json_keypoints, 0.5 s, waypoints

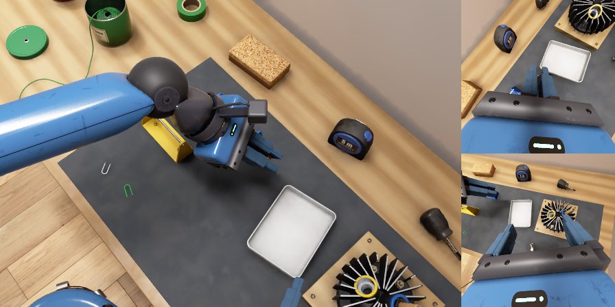R 454 -281 1021, 69 17 -70, 29 -96 5, 94. L 586 -79 931, 38 -56 -73, -91 -35 -21, 11. Camera 325 -226 1557, 33 28 -90, 67 -74 1
{"right": {"points": [370.7, -301.9, 1105.4, 437.2, -226.6, 1018.5, 470.1, -335.7, 1024.1]}, "left": {"points": [540.1, -11.9, 1018.7, 572.2, -84.7, 927.5, 600.3, -73.9, 934.0]}}

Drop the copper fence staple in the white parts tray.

{"right": {"points": [370.4, -302.0, 1105.4, 437.0, -226.7, 1018.6, 469.9, -335.7, 1024.1]}, "left": {"points": [514.3, -93.8, 1008.5, 559.4, -159.8, 918.4, 575.0, -147.3, 919.4]}}
